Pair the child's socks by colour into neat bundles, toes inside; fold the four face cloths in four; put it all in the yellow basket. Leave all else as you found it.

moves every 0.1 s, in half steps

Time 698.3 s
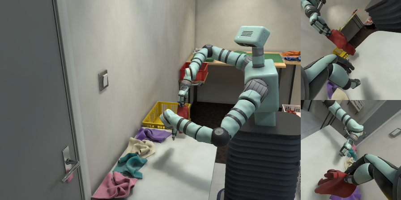C521 R545671657494600493439491421002t511528605i519541605m504544606e598606738 L528699610502600509479509403029t513481605i518440605m503440605e575663539

hold
hold
hold
hold
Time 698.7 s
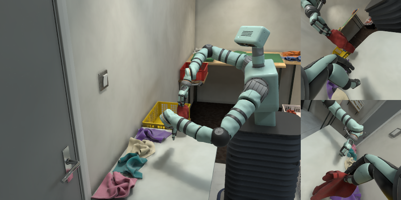C521 R545671657494600493439491421002t511528605i519541605m504544606e598606738 L528699610502600509479509403029t513481605i518440605m503440605e575663539

R503496514500504500500
R501494530498508502500
R500492542498512502500
R501492550498514502500
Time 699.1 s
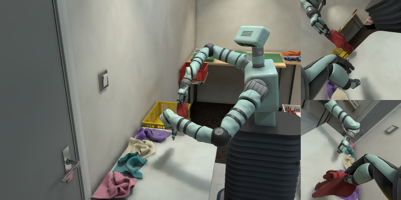C521 R544670664493599493434490426002t511528605i519541605m504544606e601605742 L528699610502600509479509403029t513481605i518440605m503440605e575663539

R498492559498516502500
R497494565498518502500
R497494567498518502500
R495494567498518502500
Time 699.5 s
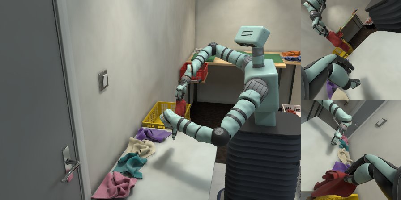C521 R543669679490599492425487436002t511528605i519541605m504544606e608605750 L528699610502600509479509403029t513481605i518440605m503440605e575663539

R495494565496518502500
R493494565498520504500
R491494565498520504500
R491496563498518502500
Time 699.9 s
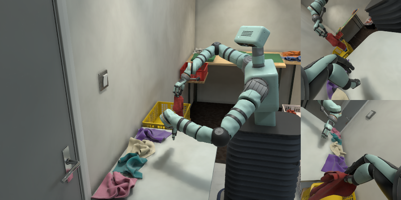C521 R541668693486599492416484448002t510528605i519541605m504544606e616606757 L528699610502600509479509403029t513481605i518440605m503440605e575663539

R491498563498518502500
R491498563498518504500e524502516
R489498564498518504500e521498512
R487498564500516502500e517502510
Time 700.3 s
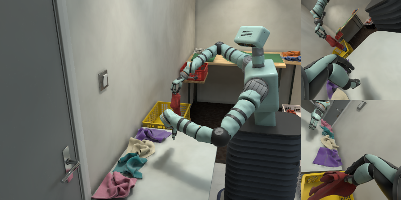C521 R537668708483598492410481460002t510528605i519541605m504544606e622606761 L528699610502600509479509403029t513481605i518440605m503440605e575663539

R487498564500516502500e515502508
R485500564500516504500
R483500564500516504500
R483502564500516504500
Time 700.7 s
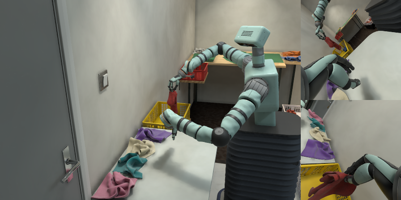C521 R533669722480598494407479471001t510529605i519541605m504545606e626607763 L528699610502600509479509403029t513481605i518440605m503440605e575663539

R483502564500516504500
R480502562498516502500
R480504560498518502500
R480504560500518504500
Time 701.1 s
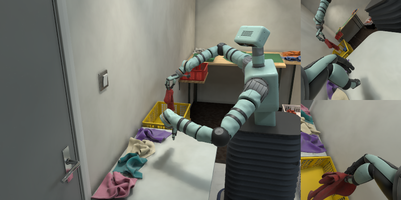C521 R529671736478597496404478483001t509529605i519541605m504545606e627609764 L528699610502600509479509403029t513481605i518440605m503440605e575663539

R478504561500516504500
R478506559500516504500
R480508556500516504500
R480506556500516504500
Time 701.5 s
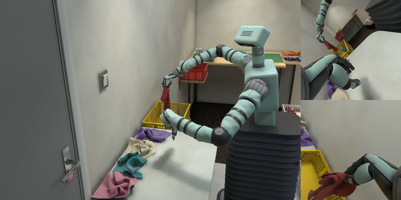C521 R523673750475597498403475495001t509529605i519541605m504545606e626611764 L528699610502600509479509403029t513481605i518440605m503440605e575663539

R477508553500516502500
R477516551500514502500
R477524551502512502500
R477530547502512502500
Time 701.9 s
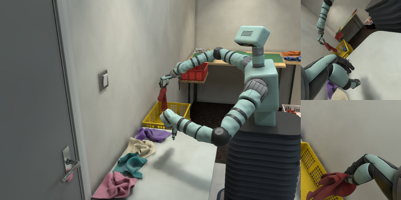C521 R518678761474597501403474505001t509529605i519540605m504545606e622616762 L528699610502600509479509403029t513481605i518440605m503440605e575663539

R480532540500512500500
R482532536500510500500
R485526528502508502500
R490520521502506502500
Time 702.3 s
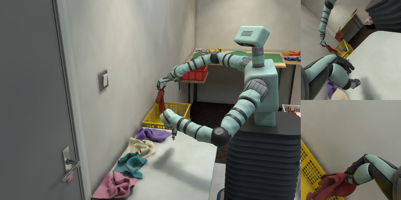C521 R514685769475597503404474511001t509529605i519540605m504545606e617623760 L528699611502600509479509403029t513481605i518440605m503440605e575663539

R495508511
R500500502500502500500
hold
hold
